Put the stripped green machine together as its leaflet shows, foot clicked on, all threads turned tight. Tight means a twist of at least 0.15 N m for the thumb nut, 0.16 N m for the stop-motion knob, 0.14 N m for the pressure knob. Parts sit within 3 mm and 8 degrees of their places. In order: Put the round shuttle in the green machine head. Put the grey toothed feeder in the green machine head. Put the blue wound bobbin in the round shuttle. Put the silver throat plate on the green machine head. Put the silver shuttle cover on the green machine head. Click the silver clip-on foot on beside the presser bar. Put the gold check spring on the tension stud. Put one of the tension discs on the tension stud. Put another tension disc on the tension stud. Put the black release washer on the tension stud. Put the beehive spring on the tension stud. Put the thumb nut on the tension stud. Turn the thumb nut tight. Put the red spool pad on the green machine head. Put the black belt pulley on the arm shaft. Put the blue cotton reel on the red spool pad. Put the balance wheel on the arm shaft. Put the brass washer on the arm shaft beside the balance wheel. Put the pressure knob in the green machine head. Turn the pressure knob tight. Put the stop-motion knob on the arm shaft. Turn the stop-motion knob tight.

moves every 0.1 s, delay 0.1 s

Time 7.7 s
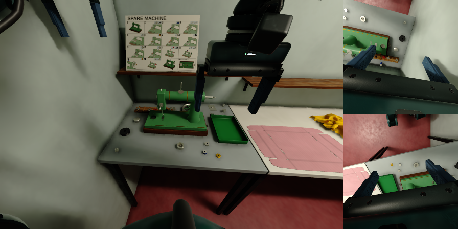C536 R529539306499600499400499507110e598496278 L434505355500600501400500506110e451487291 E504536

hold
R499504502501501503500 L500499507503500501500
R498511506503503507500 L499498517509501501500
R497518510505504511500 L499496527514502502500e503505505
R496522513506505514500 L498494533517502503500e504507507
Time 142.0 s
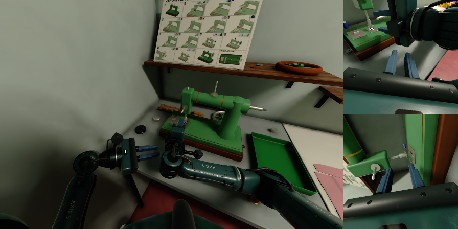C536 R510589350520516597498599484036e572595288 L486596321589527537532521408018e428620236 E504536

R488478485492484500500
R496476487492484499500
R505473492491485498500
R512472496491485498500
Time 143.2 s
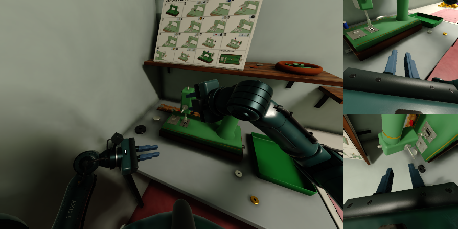C536 R515555343462550578524587457036e597573292 L486596321589527537532521408018e428620236 E504536

R496490498
hold
hold
hold
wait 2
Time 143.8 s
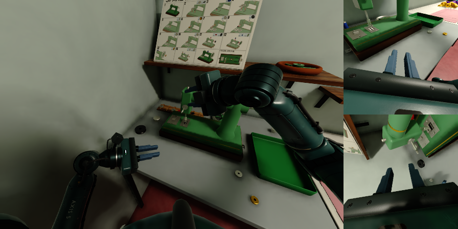C536 R514551342457552574527586456036e596569293 L486596321589527537532521408018e428620236 E504536

R500501501
hold
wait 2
B500499497
B500496488
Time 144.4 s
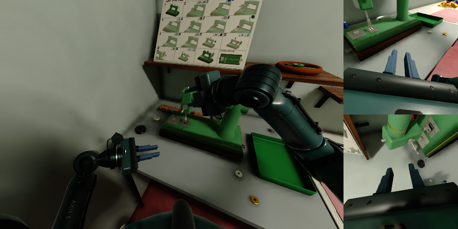C536 R514551343457552574527586456036e596569293 L486596321589527537532521408018e428620236 E504536

L500500500 B500491476
B500485462
B500481450
B499477441
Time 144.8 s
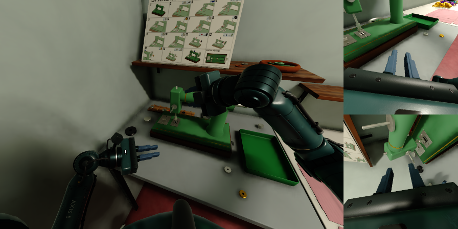C536 R514551343457552574527586456036e594569295 L486596321589527537532521408018e427620235 E504536

B499474433
B498473428
B498472424
B498471423
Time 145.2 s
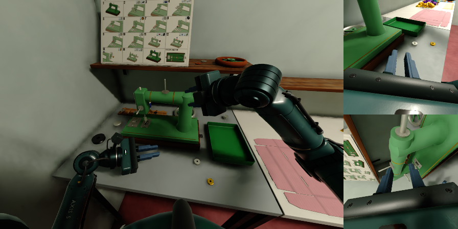C536 R514551343457552574527586456036e596569293 L486596321589527537532521408018e428620236 E504536

B499471424
B499472426
B499475432
L499500500500500499500 B499477440
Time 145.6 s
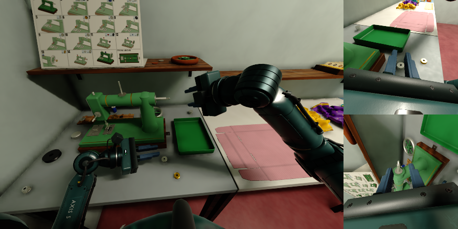C536 R514551343457552574527586456036e593569296 L486596321589527537532521408018e426620235 E504536

B499481449
B499485461
B500490472
B500495486
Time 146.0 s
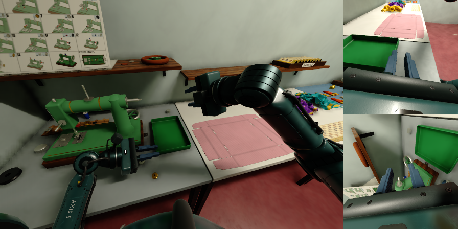C536 R514551343457552574527586456036e595569294 L486596321589526537532521408018e427620236 E504536

hold
hold
hold
hold
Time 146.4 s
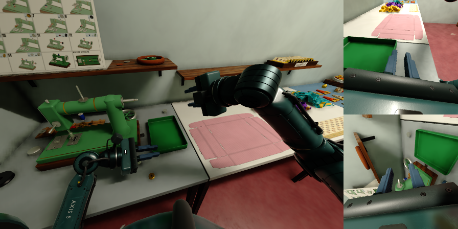C536 R514551343457552574527586456036e597569293 L486596321589526537533521408018e428620236 E504536

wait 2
E510498
E535492
E568485
E599478
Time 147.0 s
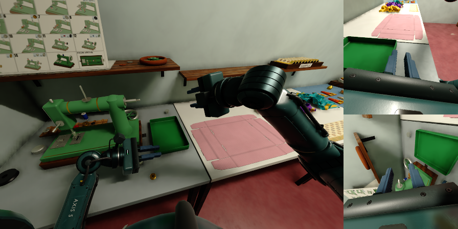C536 R519552342460552576525586455036e599569289 L490596321591526534529521407018e429620239 E506536

E616475
E616475
E596479
E563486
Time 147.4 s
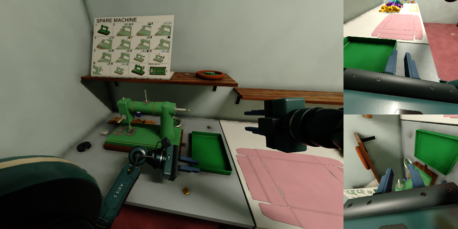C530 R565554323496552586503586449036e615571241 L530598317596526492486521403018e439622268 E532530

hold
hold
hold
hold
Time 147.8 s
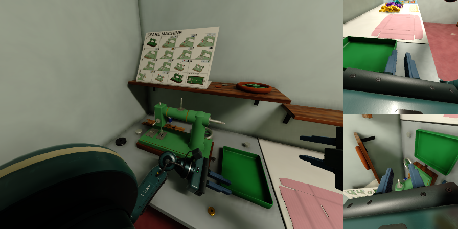C527 R583555307515552584492586449036e615572216 L548599308592526472466521408018e449623280 E544528

hold
hold
L492504498500503503515
L483508496500507507500
L477510495500509511500
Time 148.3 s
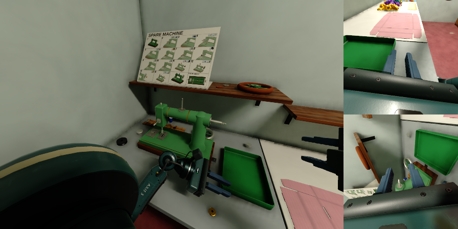C527 R583555306515552584492586449036e615572216 L546600307591529469462520410027e448623281 E544527

L475511494499510513500
L476511492499511514500
L479511491499511515500
L483511492500509514500
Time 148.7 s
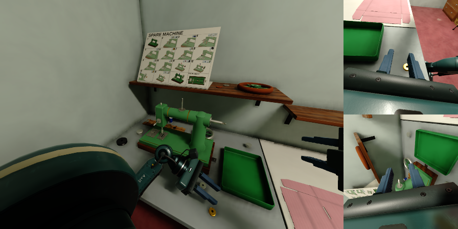C527 R583555306515552584492586449036e615572216 L537604305580542457449512415033e442620289 E544527

L487511492500508513500e499495515
L492510493500506510500e502497510
L497510494500504507500
L499507497
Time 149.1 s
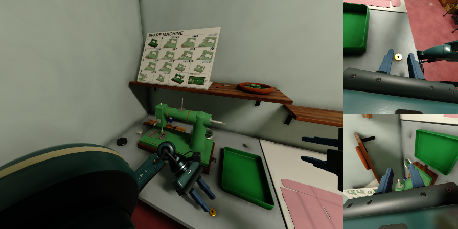C527 R583555306515552584492586449036e615572216 L531609301565556448437500422033e441618296 E544527

hold
L500500500
hold
L501500500
L505505500
L509509499501501500500
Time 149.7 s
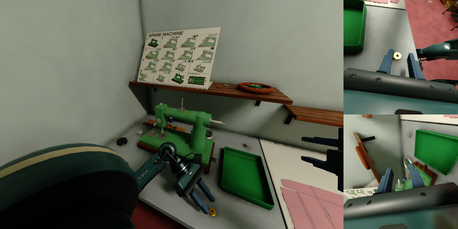C527 R583555306515552584492586449036e615572216 L531610301563557448437499423033e441618297 E544527

L508511497
L506512496500500500500
L504510497
L503507498
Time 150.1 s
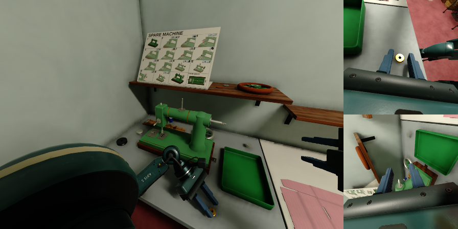C527 R583555306515552584492586449036e615572216 L534615300563558448436500423033e442618296 E544527

L501504499
hold
L500500500
L500500500500500500477
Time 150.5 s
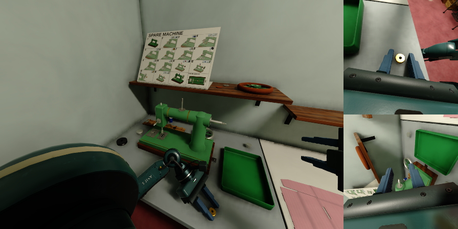C527 R583555306515552584492586449036e615572216 L535617299563558448436500423033e442619295 E544527

hold
hold
hold
hold
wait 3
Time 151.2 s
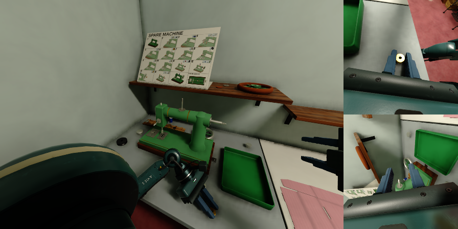C527 R583555306515552584492586449036e615572216 L535617299563558448436500423020e442619295 E544527

hold
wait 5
L496489504501500499500
L490478508503500498500
L483476516509501496500e493494512
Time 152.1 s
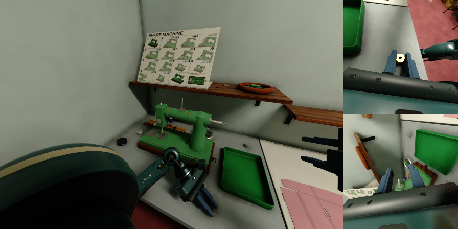C527 R583555306515552584492586449036e615572216 L534614300564557448436501423019e441618295 E544527

L478481522515502494500e486492510
L476484527517503493500e481490508
L475486528518503494500e480489506
L475487529518503494500e481490504
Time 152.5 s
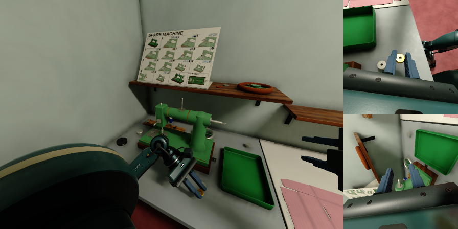C527 R583555306515552584492586449036e615572216 L524605310567562459435522427019e436615300 E544527

L475487530518503493500e481491502
L475487529517503494500e483492500
L475487529518502494500e486493499
L475486528519502494500e487495497
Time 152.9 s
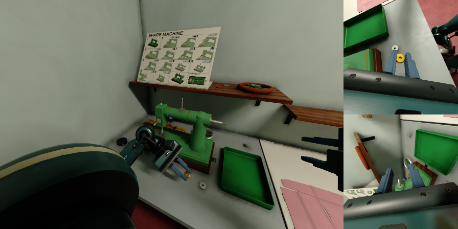C527 R583555306515552584492586449036e615572216 L515600320571564471435543437019e428611300 E544527

L475486527518502494500e490496496
L475486526518502495500e492497495
L475486526518502495500
L476486525518502494500
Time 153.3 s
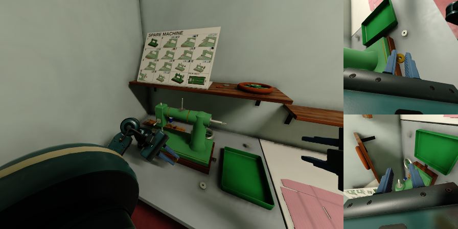C527 R583554306515552584492586449036e615572216 L503593333576564488439566456019e423609299 E544527

L475486525518502494500
L475486524518502495500
L476485523519502495500
L476485523519502494500
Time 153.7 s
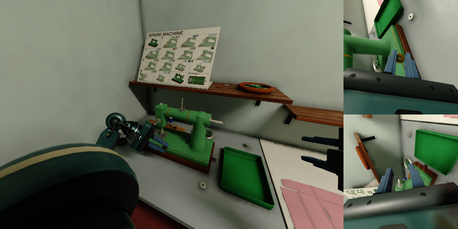C527 R583555306515552584492586449036e615572216 L492587344581558502444579478019e422609297 E544527

L476485522519501494500
L477485521518501495500
L478485521518502495500
L480487519517502495500
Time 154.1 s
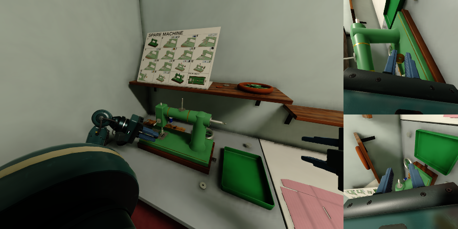C527 R583555306515552584492586449036e615572216 L482580353586549515450587502019e422610296 E544527

L484490517515501496500
L493493516511501497500
L501497516
L503499511502500500500
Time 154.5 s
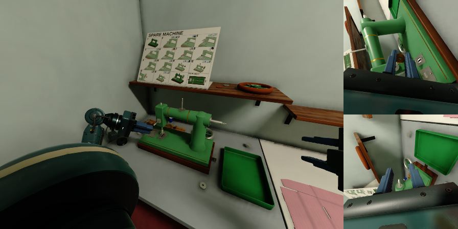C527 R583555306515552584492586449036e615572216 L476576360589541522455587520019e424610297 E544527

hold
L500500500
hold
hold
hold
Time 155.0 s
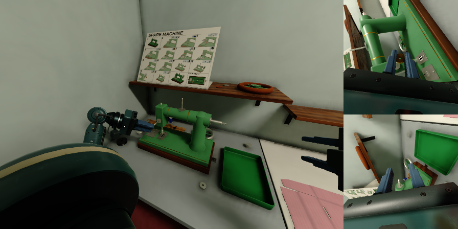C527 R583555306515552584492586449036e615572216 L477576362589541523455587521019e424609299 E544527

L501500501
L502499502500499499500
L502499504
L502499505
L503500505
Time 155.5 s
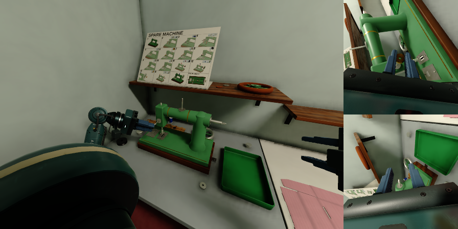C527 R583555306515552584492586449036e615572216 L478576363589540523455587520019e424610299 E544527

L503500505
L502500505
L502500506
L502500505
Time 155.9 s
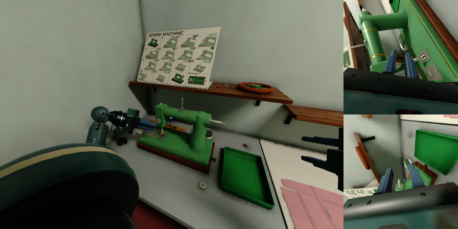C527 R583555306515552584492586449036e615572216 L479576365589540523455587520019e425609301 E544527

L502500505
L502500505
L503500506e504499505
L503500506e504499505
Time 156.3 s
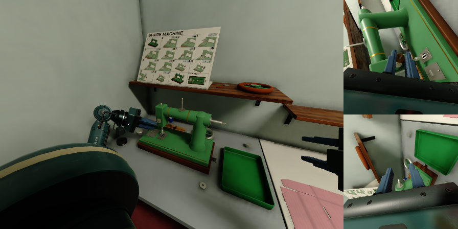C527 R583555306515552584492586449036e615572216 L480576368589540523455587520019e425608302 E544527

L502500506e502499505
L502500505
L502500505
L502500505
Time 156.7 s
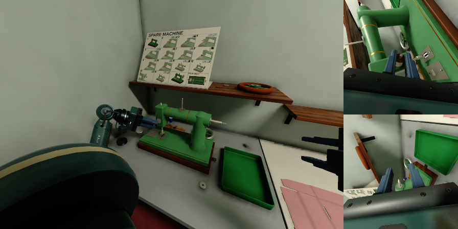C527 R583555306515552584492586449036e615572216 L481576370589540523455587520019e426608304 E544527

L502500505
L502500506
L502500506
L502500506
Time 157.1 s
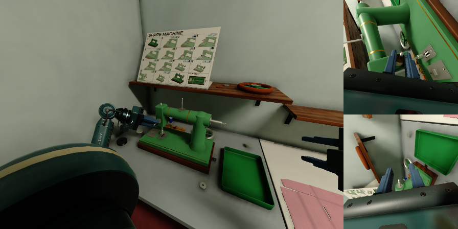C527 R583555306515552584492586449036e615572216 L482576372589540523455587520019e426607306 E544527

L502500505
L502500505
L502500505
L501500504
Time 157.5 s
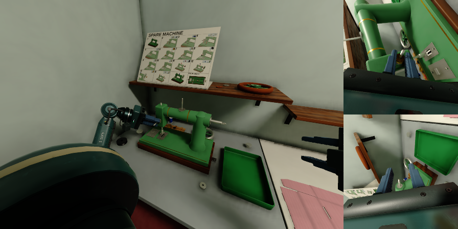C527 R583555306515552584492586449036e615572216 L483576374589540523455587520019e426606307 E544527

hold
L500500501
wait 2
L500500501500500500510
L500500501500500500508
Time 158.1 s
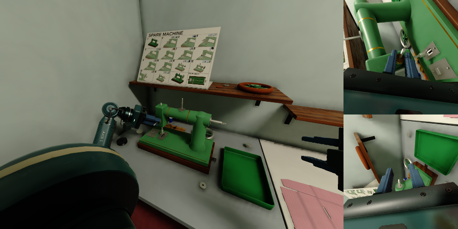C527 R583555306515552584492586449036e615572216 L483576375589540523455587520019e426606308 E544527

hold
hold
hold
hold
L489495492
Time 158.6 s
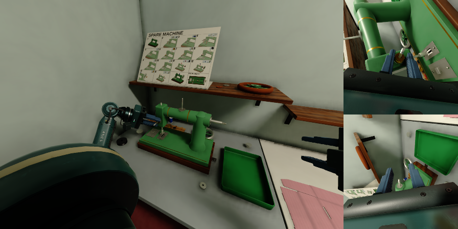C527 R583554306515552584492586449036e615572216 L483576375589540523455587520027e426606308 E544527

L479492487499499500500
L477495492495495499500
L482500502490490498500
L485504510487488498500
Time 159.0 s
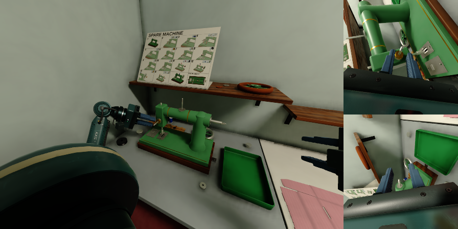C527 R583554306515552584492586449036e615572216 L476574372588540525455588517027e424606306 E544527

L487505515486487498500
L489505518486487498500
L491506518486487498500
L493506520486486497500
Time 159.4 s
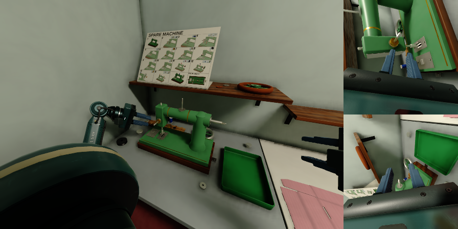C527 R583555306515552584492586449036e615572216 L470575377584543532458590491027e422605306 E544527

L495507521486486497500
L496507522486486498500e502496508
L497507522486487498500
L499507522487487497500
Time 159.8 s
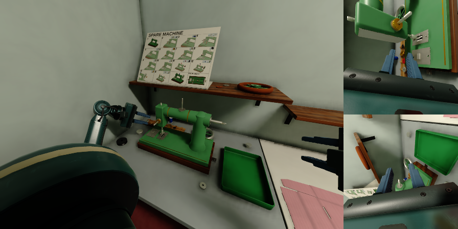C527 R583555306515552584492586449036e615572216 L468578385580547538465588467027e422603308 E544527

L499508522487486497500
L499507522486486498500
L500507522486487498515
L500508523486487497500
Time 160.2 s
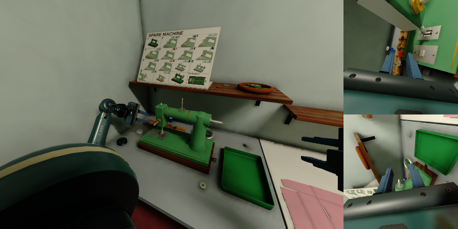C527 R583555306515552584492586449036e615572216 L467582396573553544479578441027e422600313 E544527

L500508523487486497500
L501508522487486497500
L501508521486486498500
L501509521486486498500
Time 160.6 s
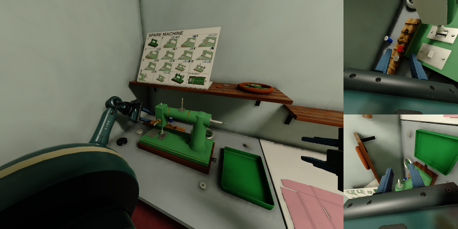C527 R583555306515552584492586449036e615572216 L467585404567558546493567426042e422596318 E544527

L502509520487487497500
L502510520487487497500
L502510520486486498500e509490515
L502510518486486498500
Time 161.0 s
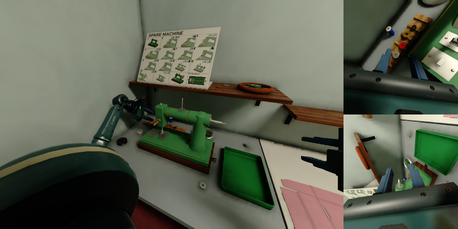C527 R583555306515552584492586449036e615572216 L468589414560566546513548413042e424591324 E544527

L502510517486487497500
L502512517487487497500
L503513516487486498500
L503514515487486498500
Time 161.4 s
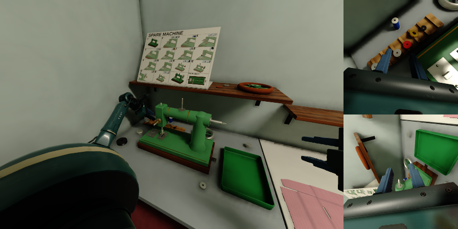C527 R583555306515552584492586449036e615572216 L469594422554573543533528410042e428586331 E544527

L503515514486487498500
L504517512487488498500
L505518510489489498500
L505518507491491499500
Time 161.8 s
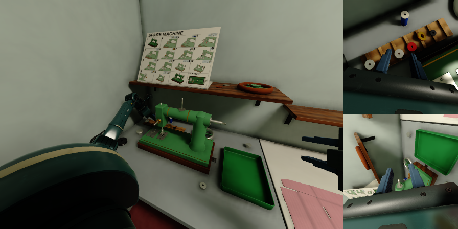C527 R583555306515552584492586449036e615572216 L470600427549579537550510414042e434582336 E544527

L504516504494494499500
L502510502497497500500
L501504500499499500500
L500500500
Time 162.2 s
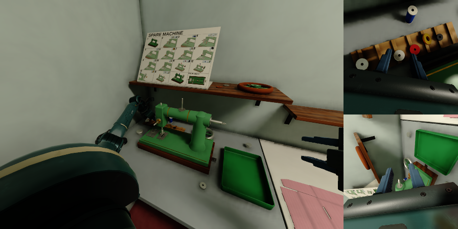C527 R583555306515552584492586449036e615572216 L471606429547582534558500419042e438581338 E544527

hold
L500501500
L501506501
L502510502
L502512503e507504500
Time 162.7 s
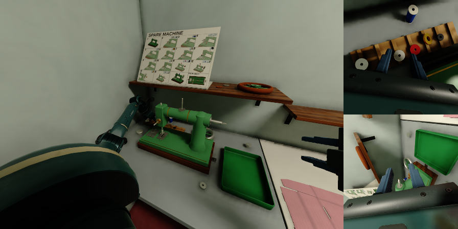C527 R583555306515552584492586449036e615572216 L471608430546582534559500419042e438581338 E544527

L502511502
L503509501
L502507501
hold
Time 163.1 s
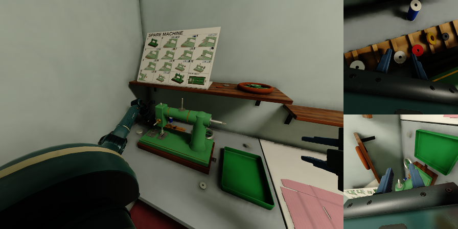C527 R583555306515552584492586449036e615572216 L472612430546582534559500419042e441582338 E544527

hold
hold
L500500500500500500476
hold
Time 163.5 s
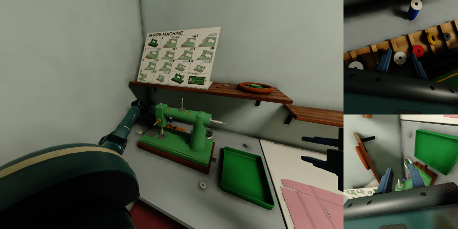C527 R583555306515552584492586449036e615572216 L473613431546582534559500419042e441583338 E544527

hold
hold
hold
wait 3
L498488499501500500500
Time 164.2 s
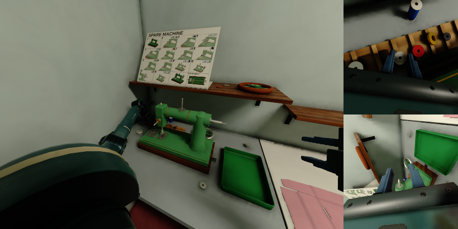C527 R583555306515552584492586449036e615572216 L473613431546582534559500419027e441583338 E544527

L496476497502500500500
L497475496508500500500
L502482494514501499500
L504486492518501499500
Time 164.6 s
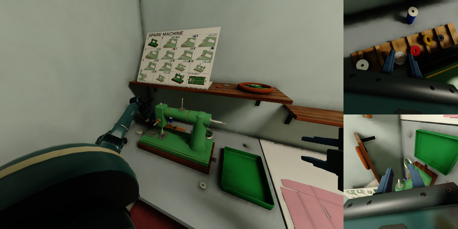C527 R583555306515552584492586449036e615572216 L472606430546580538559505419027e437583337 E544527

L504485490519502499500e486524476
L504486488518502499500
L503487486518502499500
L502488483519502499500
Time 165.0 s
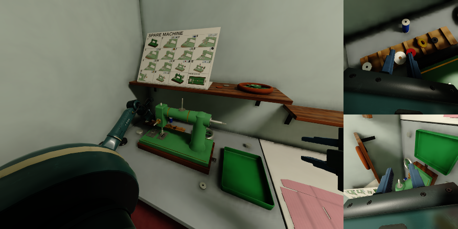C527 R583555306515552584492586449036e615572216 L474600426548567557557526422027e431593327 E544527

L501489481519503499500
L500491478518503499500
L499492474518503499500
L498493471518504499500
